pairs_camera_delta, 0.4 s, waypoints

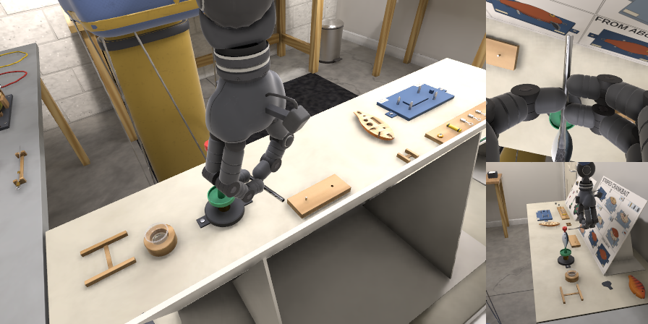R 18 30 444, 10 75 66, -74 50 -45, 0, tips 0 -12 159, 15 9 160, -15 8 160. Base. Camera 484, -10 -74 -66

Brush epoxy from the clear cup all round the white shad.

position x=-20 y=+8 z=-15 rotation rx=+1.6 ry=+24.3 rz=+20.7 grip=+1 thumb thumb_x=+0 thumb_y=+5 thumb_z=-2 index index_x=+0 index_y=-9 index_z=-7 middle middle_x=+0 middle_y=-10 middle_z=-7 | base forward=+0 left=+0 turn_left=+0.0
